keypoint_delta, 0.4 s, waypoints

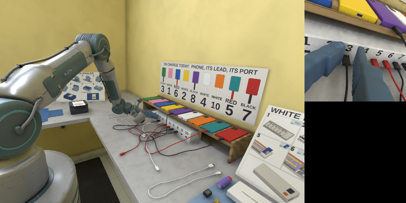R 40 365 899, 92 32 21, 26 -14 -96, 18. Base. Camera 426, 1 28 96, 100 -4 0

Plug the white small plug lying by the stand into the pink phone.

R453493561493505521505499479 B501500500
